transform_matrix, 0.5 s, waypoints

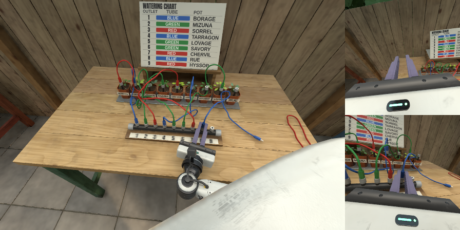R 414 -305 77, 71 -70 -10, -70 -71 -1, 13. L 698 218 505, 85 -39 -36, -42 -91 0, 24. Base. Head -25 49. Camera 139 -32 571, 59 -28 -75, -43 -90 0
right matrix: 0.068 -0.704 0.706 0.414 -0.079 -0.710 -0.700 -0.305 0.995 -0.008 -0.104 0.077; gripper: 0.013
left matrix: 0.328 -0.420 0.846 0.698 -0.150 -0.907 -0.392 0.218 0.933 0.001 -0.361 0.505; gripper: 0.024
base: 0.000 0.000 0.000
head: -0.440 0.857

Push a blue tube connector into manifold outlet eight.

right matrix: 0.069 -0.707 0.704 0.415 -0.080 -0.708 -0.702 -0.305 0.994 -0.008 -0.105 0.075; gripper: 0.000
left matrix: 0.327 -0.429 0.842 0.700 -0.155 -0.903 -0.400 0.217 0.932 0.001 -0.362 0.505
head: -0.432 0.855
